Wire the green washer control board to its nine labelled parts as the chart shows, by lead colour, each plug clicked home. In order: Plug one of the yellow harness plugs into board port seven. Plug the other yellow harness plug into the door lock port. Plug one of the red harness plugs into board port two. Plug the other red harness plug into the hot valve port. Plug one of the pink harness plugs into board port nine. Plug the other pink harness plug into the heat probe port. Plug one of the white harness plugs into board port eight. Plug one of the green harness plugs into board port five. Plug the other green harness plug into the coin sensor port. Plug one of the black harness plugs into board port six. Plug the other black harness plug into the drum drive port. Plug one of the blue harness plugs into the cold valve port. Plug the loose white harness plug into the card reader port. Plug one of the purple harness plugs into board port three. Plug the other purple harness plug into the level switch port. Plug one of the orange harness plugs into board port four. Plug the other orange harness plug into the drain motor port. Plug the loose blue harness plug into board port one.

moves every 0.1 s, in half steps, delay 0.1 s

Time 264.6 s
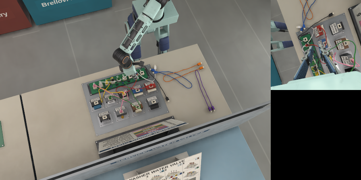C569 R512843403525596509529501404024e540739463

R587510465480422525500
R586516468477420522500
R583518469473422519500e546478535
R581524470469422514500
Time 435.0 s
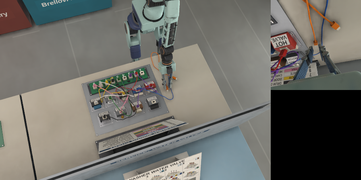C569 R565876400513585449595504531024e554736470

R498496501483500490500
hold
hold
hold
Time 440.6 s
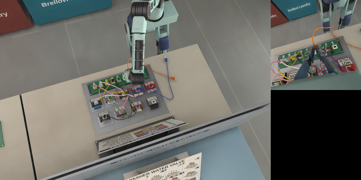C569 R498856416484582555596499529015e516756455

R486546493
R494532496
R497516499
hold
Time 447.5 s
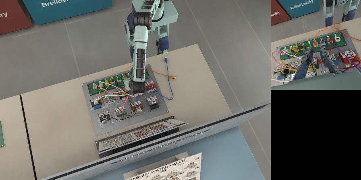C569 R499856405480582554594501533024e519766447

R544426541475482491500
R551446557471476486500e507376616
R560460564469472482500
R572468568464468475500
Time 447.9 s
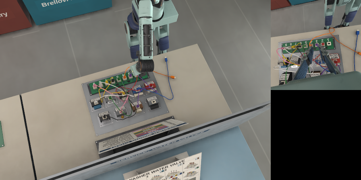C569 R509841414480592533588502547024e522740466

R590476570460464469500
R604488562457460463500
R612500548458458459500
R614516526463458455500
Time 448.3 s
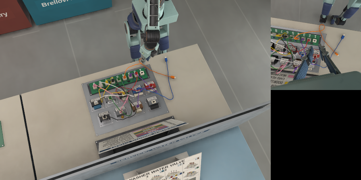C569 R530837428498600500571502570024e531721499

R612528505466458453500
R609544487471460454500
R604556474475464454500
R593568469480468456500e372550407
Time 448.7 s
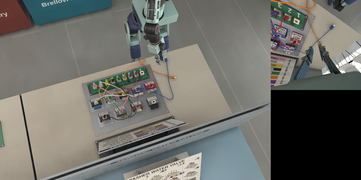C569 R554845429533593481547501588024e535718508

R579576466484472461500e349578392
R564578470488478470500e361596394
R549580476491484478500e388604407
R534576482494492485500e417596426
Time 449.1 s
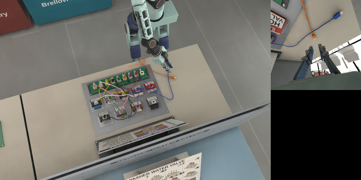C569 R569861424558580482529501596024e508733486

R519566488e446576446
R510550492499500498500
R505534496
R502520499
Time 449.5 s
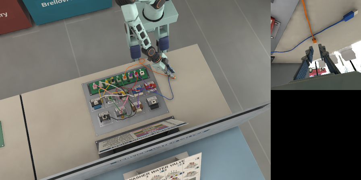C569 R573874421562577482527500596024e495749473

hold
hold
R500500500
R502502499
R506506498
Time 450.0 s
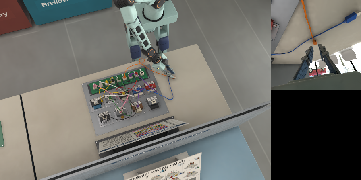C569 R573876421562577482527501596024e494752472

R507508495500498500500
R505510496
R506510498
R506510498
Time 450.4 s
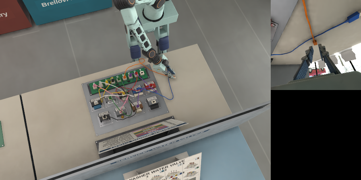C569 R575878421562577483526501597024e494753470

R504510499
R500510500
R500510500
R500512500
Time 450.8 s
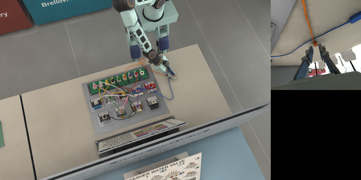C569 R575880421562577483526501597024e494755468

R500512500
R498508501
R500506500
R500506500
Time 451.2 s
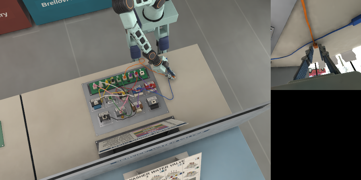C569 R575882421562577483526501597024e493758467

R500506500
R500506500
R500500500
hold
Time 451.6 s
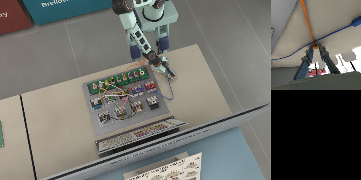C569 R575883421562576483526501597024e492759467

hold
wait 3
R496500501
R494500500500500500476
R494500500
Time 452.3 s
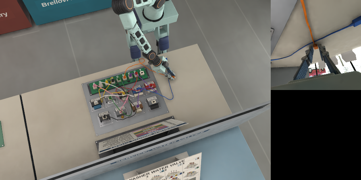C569 R575883421562577483526501597024e492758467

hold
hold
hold
hold
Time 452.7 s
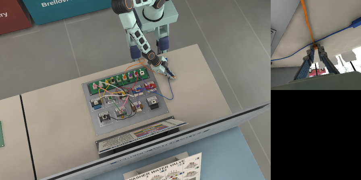C569 R574883421562577483526501597015e492758467

R500496500
R500478500
R499454498
R497424497501504502500
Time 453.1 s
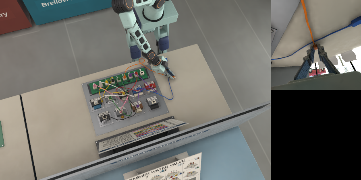C569 R574881421562577483526501596015e492756468

R495404493501510504500
R494396491506526509500
R493400488508544514500
R491414484512554519500
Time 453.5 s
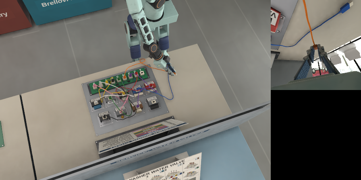C569 R573862419557579478536500593015e505737481

R491428482514556518500
R492440480512552515500
R493452481511546513500
R491462482513544510500
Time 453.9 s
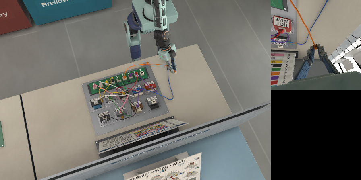C569 R571845416535588467569500572015e534721499

R491466482514544509500
R489468478516548509500
R488468475519554510500
R484468472523562508500
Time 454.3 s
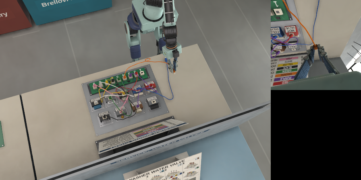C569 R569837412517593468589499545015e542719503

R482468466526570507500
R478470461530578501500
R476474460531582496500
R474480461531584492500
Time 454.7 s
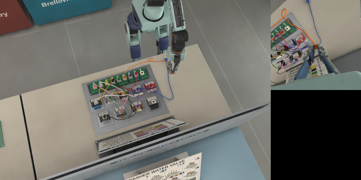C569 R565830405500598483600499496015e546722493

R473484459530584488500
R471490460528582483500
R470494462524582480500
R468498463520582475500
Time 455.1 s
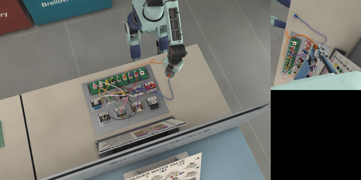C569 R559826396504600505578500438015e545730476

R466502464517582472500
R465506467512584470500
R466510468507584469500
R467516472502582467500
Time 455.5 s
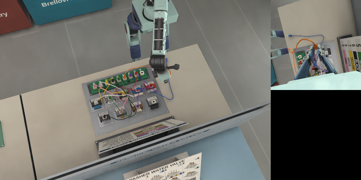C569 R552827388529595508527500404015e538736468

R468522474496582469500
R469526476492584469500
R473530476486584471500
R476538477483580474500
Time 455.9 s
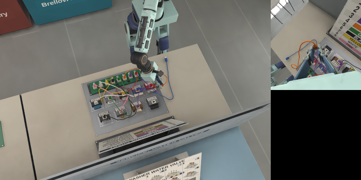C569 R545831382549585482466500406015e531734472

R479544480480578478500
R483544485483568483500e477488529
R486542491486554491500e468498517
R491540495487540494500
